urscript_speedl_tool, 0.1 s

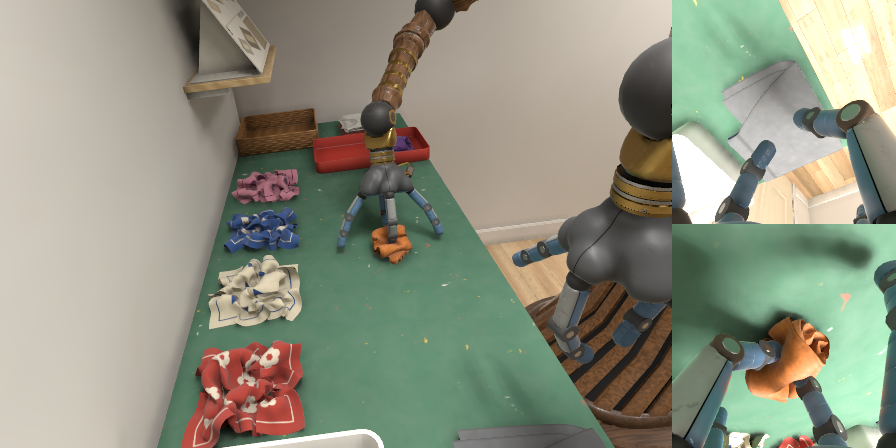R 71 614 914, 3 93 -36, 7 -36 -93, 10, tips 0 -15 177, 120 0 175, 1 15 177, -120 0 175. L 261 406 357, 0 100 0, 95 0 31, 35, tips 0 27 179, 146 0 157, 0 -27 179, -146 0 158. Base. Camera 644, -5 52 85, 99 10 0

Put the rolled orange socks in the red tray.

speedl(in_tool([-0.003, 0.016, -0.039, 0.23, 0.00, 0.00]), a=5) # right
rq_move(255) # right
set_thumb([0.000, 0.000, 0.000]) # right
set_index([-0.009, 0.000, 0.002]) # right
set_middle([0.000, 0.000, 0.000]) # right
set_ring([0.000, 0.000, 0.000]) # right
speedl(in_tool([0.000, 0.000, 0.000, 0.00, 0.00, 0.00]), a=5) # left
rq_move(209) # left
set_thumb([0.000, 0.000, 0.000]) # left
set_index([0.000, 0.000, 0.000]) # left
set_middle([0.000, 0.000, 0.000]) # left
set_ring([0.000, 0.000, 0.000]) # left
set_base([0.000, 0.000, 0.00])
